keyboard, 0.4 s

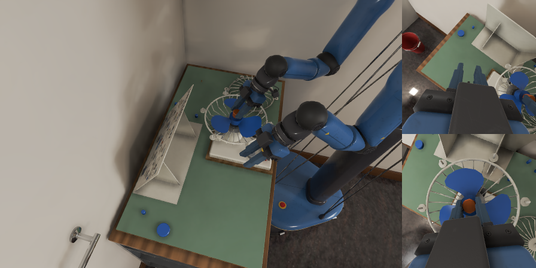R 142 742 616, -49 85 -18, -35 0 94, 31. L 141 659 361, -63 77 -14, -21 0 98, 28. Base. Camera 1806, 0 82 57, 100 0 0

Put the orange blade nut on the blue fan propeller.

R> d1 w1 e39 z15
